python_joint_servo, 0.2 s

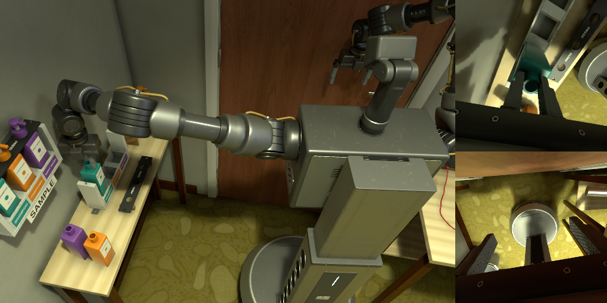R joints 149 1 -136 110 -30 42 -162, 452 -69 290, 0 0 -100, 0 -100 0, 110. L joints 31 122 -69 75 -64 35 61, 92 816 194, 0 0 -100, 8 -100 0, 22. Torso joints 686. Base. Camera -594 380 1107, 64 -1 -77, 2 -100 3
right.servo_j([2.592, 0.015, -2.376, 1.921, -0.526, 0.741, -2.833])
right.gripper.move(0.110)
left.servo_j([0.536, 2.137, -1.206, 1.309, -1.121, 0.612, 1.065])
left.gripper.move(0.022)
torso.move(0.686)
base.move(0.000, 0.000, 0.000)

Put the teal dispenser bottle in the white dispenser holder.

right.servo_j([2.593, 0.016, -2.377, 1.922, -0.526, 0.740, -2.834])
left.servo_j([0.581, 2.112, -1.250, 1.322, -1.095, 0.575, 1.084])
left.gripper.move(0.000)
